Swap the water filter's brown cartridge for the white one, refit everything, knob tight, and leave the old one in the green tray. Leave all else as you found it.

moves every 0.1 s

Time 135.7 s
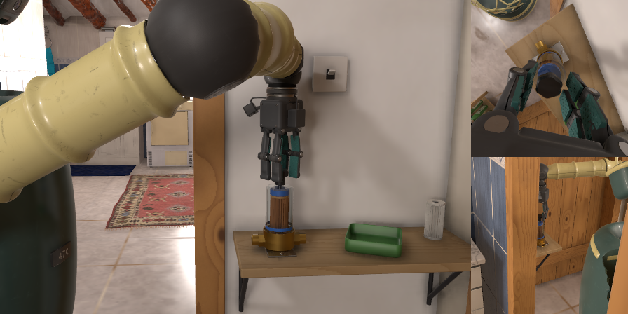C510 R525550487500600500575500566046e494492372

R499500500500554500500
R500500500500555499500
R500500500500555499500
R499499500500555500500
R499500500500554500500
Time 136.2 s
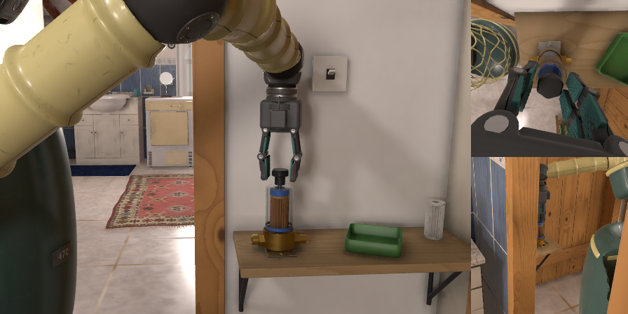C510 R525550487500600500598500478046e486478375

R500500500500554499500
R500500500500555499500
R499500500500555500500
R499500500500554500500
R500500500500554499500
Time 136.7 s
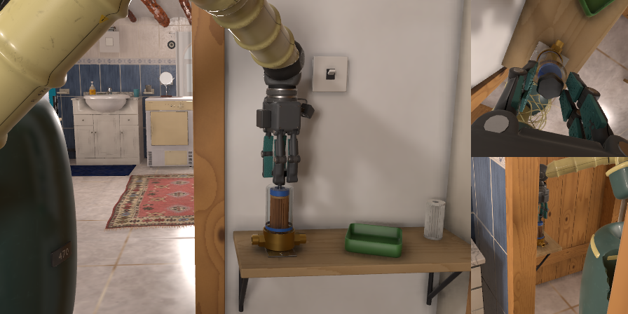C510 R525550487500600500521500402046e476463382

R499500500500555499500
R499500500500554500460
R500500500500538500460
R500499500500515500460
R500500499500501500490
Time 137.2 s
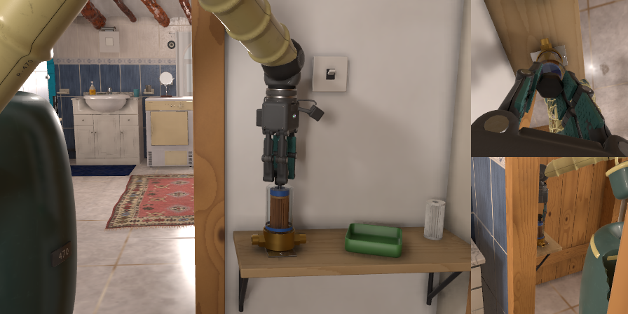C510 R525551487500600500457500410033e467453390

R500500499500496500490
R500500499500480500490
R500499499500460500500
R500499499500448500500e522524480
R500499500500445500500
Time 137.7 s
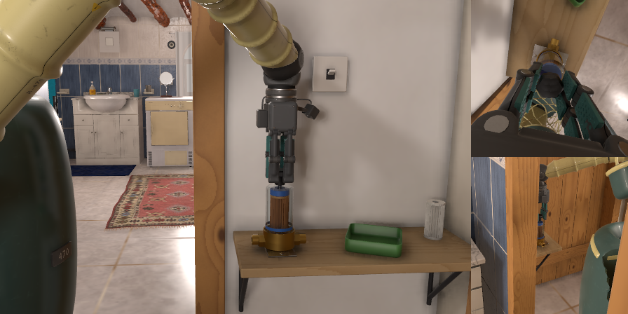C510 R525551487500600500507500400033e473460384

R500499500500445500500
R500499500500445501500
R500499501500444501500
R500499501500444501500
R500499501501446501500
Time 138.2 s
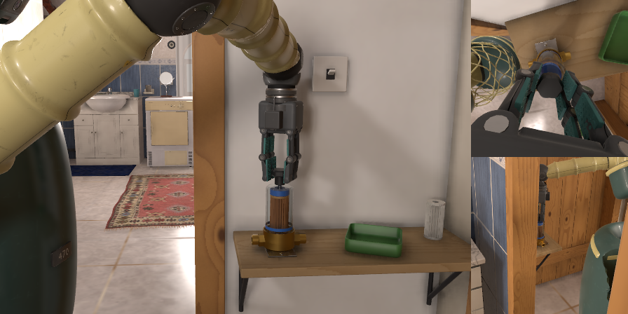C510 R525551487500600499590499456033e485476376

R500499502501446501500
R500499502501445501500
R500499502500445501500
R500498502500445501500
R499498502500446502500
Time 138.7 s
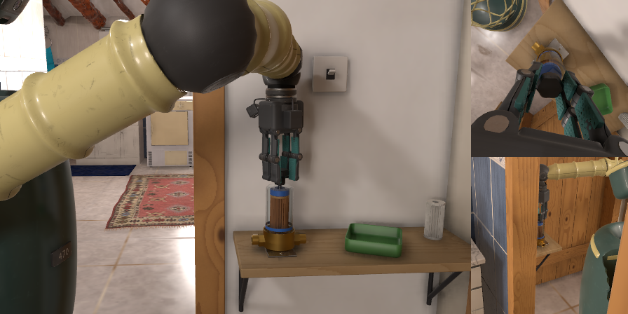C510 R525551487501600500578499562033e493490372

R499497502500445502500
R499497502500446502500
R499496502500448502500
R499495501500448501500
R499495501500448501500
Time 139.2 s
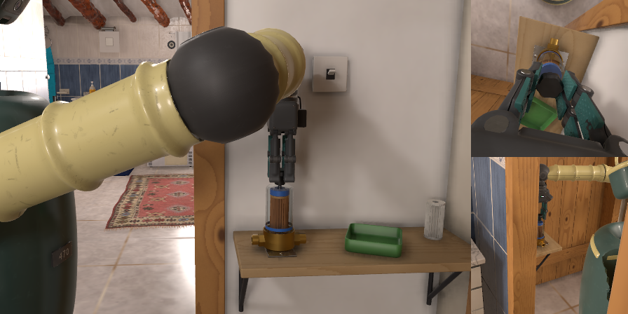C510 R526551487500600500489500599033e499503371

R499494501499448501500
R499494501500458500500
R499494501500478500500
hold
hold
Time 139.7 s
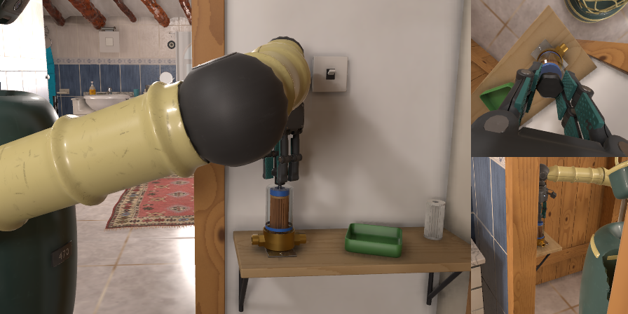C510 R526551487500600500444500583033e501509371

R499499500500500500500
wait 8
R500497500500500500514
R500495500500501500513
R500494500500502500500
R499498500500507500500
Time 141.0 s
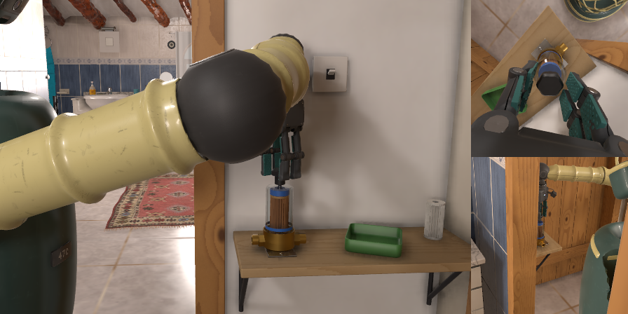C510 R526549487500600500445500583046e501508371

R500500500500524500500
R500500500500542500500
R499500500500551500500
R499500500500552500500
R500500500500552500500
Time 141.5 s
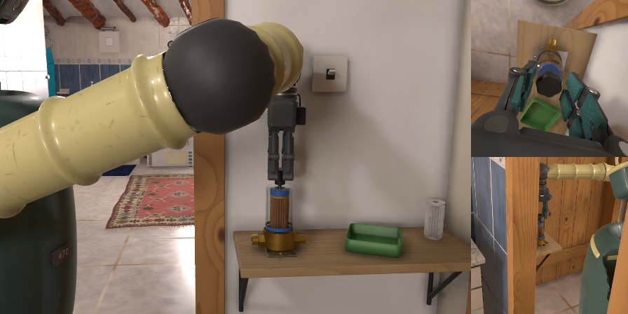C510 R525549487500600500515500599046e498500371

R500500500500552500500
R500500500500553500500
R499500500500554500500
R499500500500555499500
R500500500500555499500
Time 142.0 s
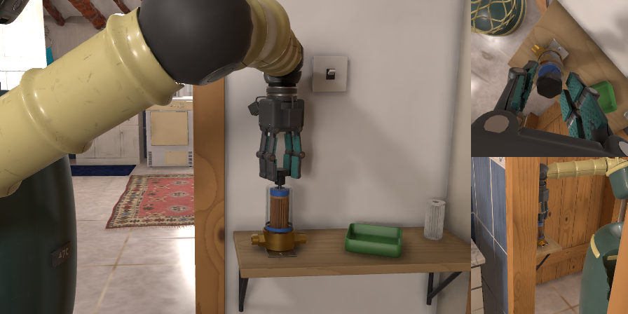C510 R525550487500600500592500539046e491487373

R500500500500555500500
R499500500500555500500
R499500500500554499500
R499500500500555499500
R500500500500555500500
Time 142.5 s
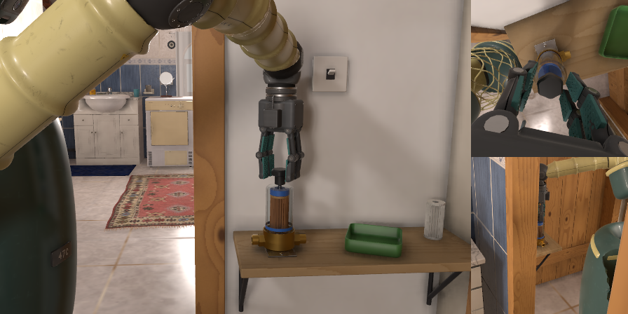C510 R525550487500600499586500449046e483473377

R500500499500555500500
R500500499500555499500
R499499500500554499500
R499500500500555499500
R500500500500554500500
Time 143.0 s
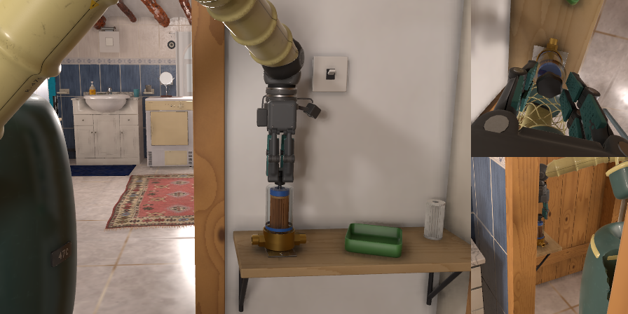C510 R525550487500600500489500401046e471458386

R500500500500537500500
R500499500500515499500
hold
R500500500500500500500
R500500501500500500460
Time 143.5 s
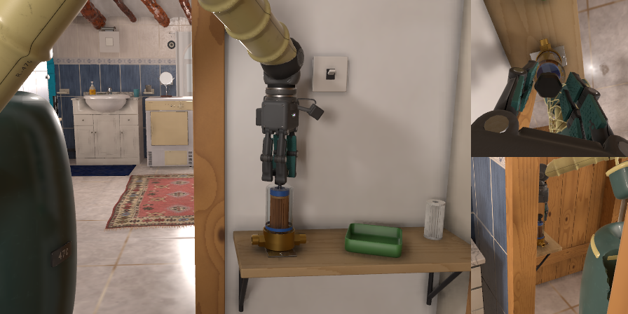C510 R525550487500600500456500410046e467453389

R500500501500500500460
R499500500500499500460
R499500499500498500490
R499500499500496501490
R499500500500481501490
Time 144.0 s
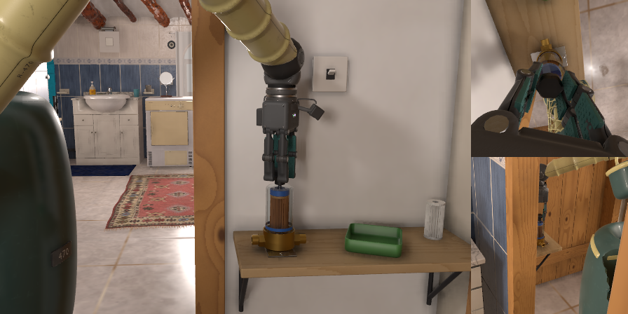C510 R525550487500600501459500409033e467454389

R499500500500461500500
R499500500500450501500
R499500500500447501500
R499500500500446501500e521526484
R499500500500446501500
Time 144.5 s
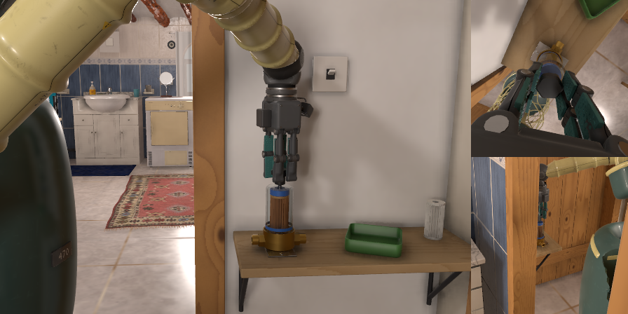C510 R525550487500600500544500410033e478466380

R499499500500446501500
R500499500500446501500
R500499501500447501500
R500499501500446501500
R500499501500446501500
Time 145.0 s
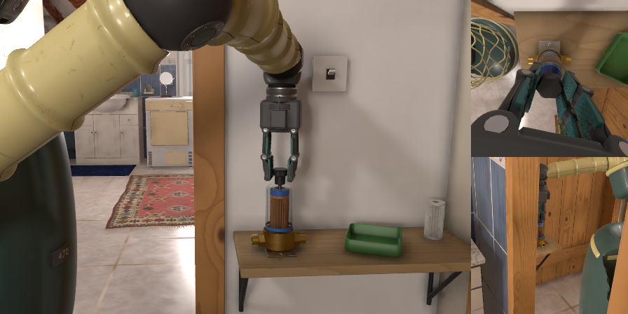C510 R525550487500600499598500479033e488481374

R500499501500447501500
R500499501501446501500
R500499501501447501500
R500499501500447501500
R500499501500447501500
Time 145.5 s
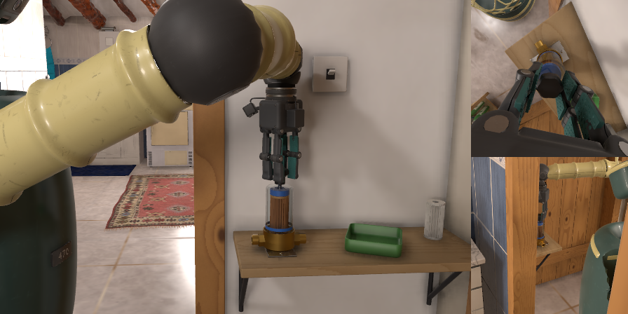C510 R525550487501600500571500571033e495494371

R500499501500447501500
R500498501500446501500
R500497501499446501500
R500497501499447501500
R500496501499447501500
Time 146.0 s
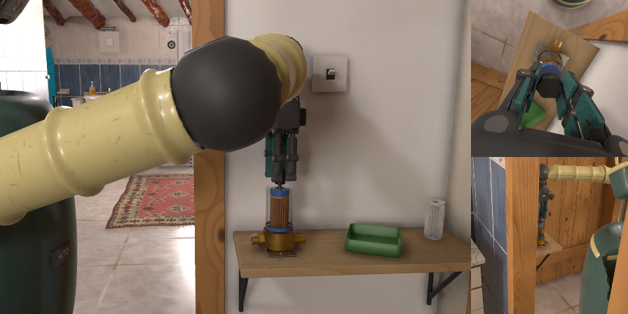C510 R525550487501600500478500597033e500506371

R501496501499447500500
R501495501500447500500
R501494501500448500500
R501495501500462500500
R500500501500484500500
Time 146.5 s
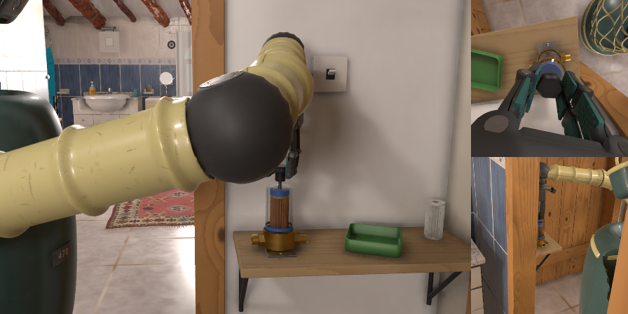C510 R525549487500600500406500533033e503514372

hold
hold
R500491500
R501482500
R504479498500502500500
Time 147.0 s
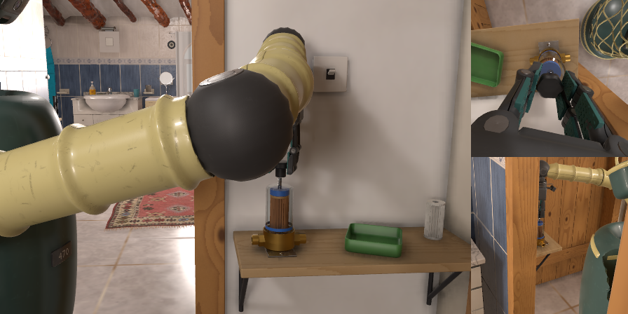C510 R526545487500600501405500530033e503512372

R509485494499504500500
R521498487500507500500e499502494
R530510480500510500500e500510487
R533522478500512500500e501514486
R532529479500513499500e501516485
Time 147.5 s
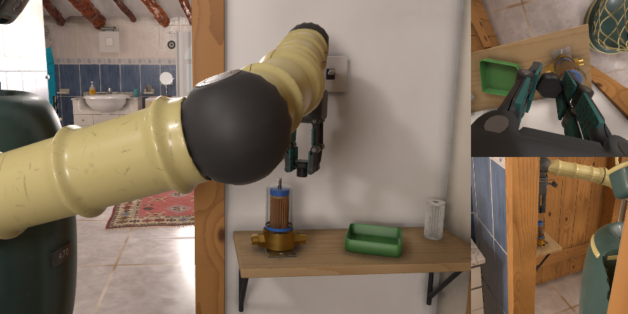C510 R538546480499600500410499544033e502514368

R528536482500513499500e502519487
R523541485500513499500e502521488
R518545489500513499500
R514546491500512500500
R508546495500512500500
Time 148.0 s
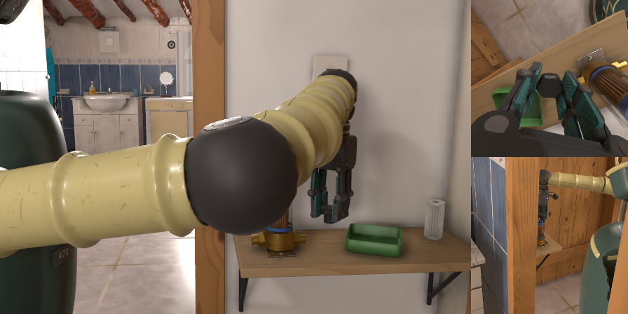C510 R550569472500600500424500565033e504526362

R504544497500511499500
R501533499500506499500
R500522500500502500500
R500514500
R500509500
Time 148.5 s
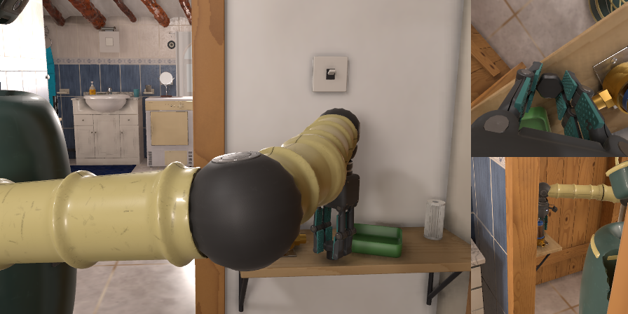C510 R551585471500600500431500572033e505533361

R500504500
hold
hold
R500500500
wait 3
R500500500500500500516
hold
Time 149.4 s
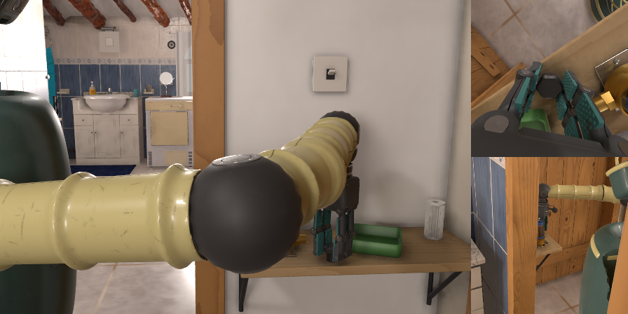C510 R551586471500600500431500572039e505534361

hold
hold
hold
hold
R500489500
R500477501
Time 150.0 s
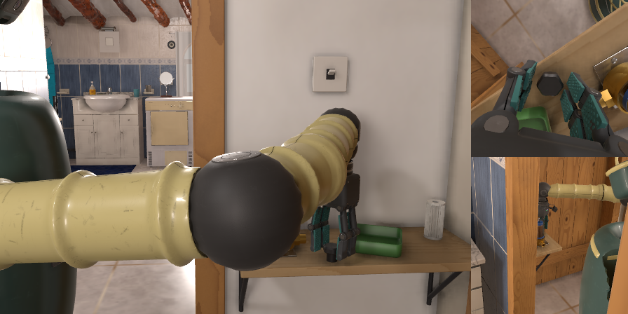C510 R551585471500600500431500572049e504533361

R499466501500503500500
R498459501500506500500
R497451502500510500500
R494446504500513500525
R488447508499514500500e495471509
